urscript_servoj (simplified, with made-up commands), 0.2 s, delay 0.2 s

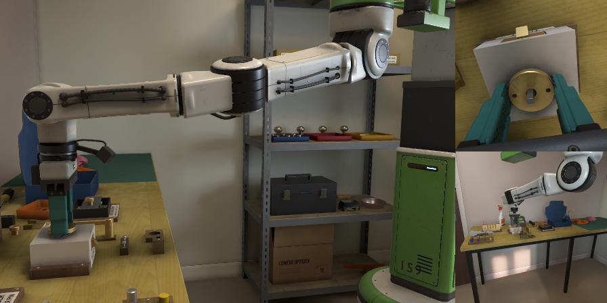R joints -6 77 80 38 -75 -86 -6, 959 -193 79, 0 0 -100, 43 90 0, 48. Torso joints 390. Base. Camera 1176 593 318, -61 -78 -13, -79 61 1
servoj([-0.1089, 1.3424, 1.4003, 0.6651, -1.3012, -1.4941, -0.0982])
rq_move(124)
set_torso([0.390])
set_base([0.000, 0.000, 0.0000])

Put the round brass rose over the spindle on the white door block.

servoj([-0.1097, 1.3334, 1.4008, 0.6612, -1.2955, -1.4836, -0.0939])
rq_move(151)
set_base([0.000, 0.000, -0.0003])
